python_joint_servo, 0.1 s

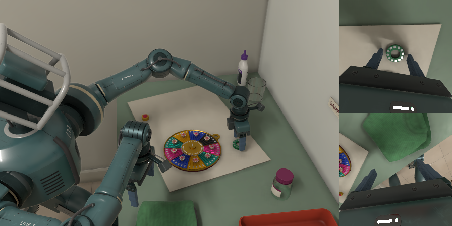R joints 103 8 -83 100 -75 97 -86, 349 45 153, 0 0 -100, 0 -100 0, 110. L joints -65 135 36 61 122 -66 28, 565 459 30, 7 4 -100, 43 -90 0, 65. Torso joints 150. Base. Camera 672 -567 963, -28 73 -62, 94 33 -3
right.servo_j([1.806, 0.141, -1.440, 1.751, -1.310, 1.686, -1.501])
right.gripper.move(0.110)
left.servo_j([-1.130, 2.359, 0.622, 1.061, 2.136, -1.149, 0.482])
left.gripper.move(0.065)
torso.move(0.150)
base.move(0.000, 0.000, 0.000)

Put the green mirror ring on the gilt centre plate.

left.servo_j([-1.153, 2.362, 0.625, 1.052, 2.137, -1.133, 0.479])
left.gripper.move(0.062)
